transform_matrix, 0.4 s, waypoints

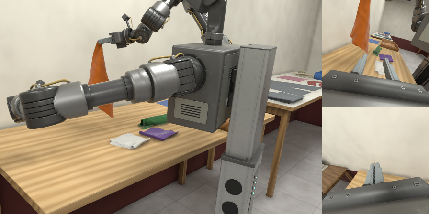R 586 -37 1235, 95 16 -26, 16 -99 -2, 2. L 536 208 1006, -12 -99 -7, -99 12 0, 46. Base. Camera -280 1061 1346, 42 -86 -28, -89 -46 7
right matrix: 0.259 0.159 0.953 0.586 0.020 -0.987 0.159 -0.037 0.966 -0.022 -0.258 1.235; gripper: 0.002
left matrix: -0.007 -0.993 -0.120 0.536 -0.071 0.120 -0.990 0.208 0.997 0.002 -0.071 1.006; gripper: 0.046
base: 0.000 0.000 0.000

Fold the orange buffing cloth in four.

right matrix: 0.188 0.370 0.910 0.583 0.060 -0.929 0.366 -0.033 0.980 -0.014 -0.197 1.234; gripper: 0.005
left matrix: -0.006 -0.993 -0.120 0.536 -0.071 0.120 -0.990 0.208 0.997 0.002 -0.072 1.006
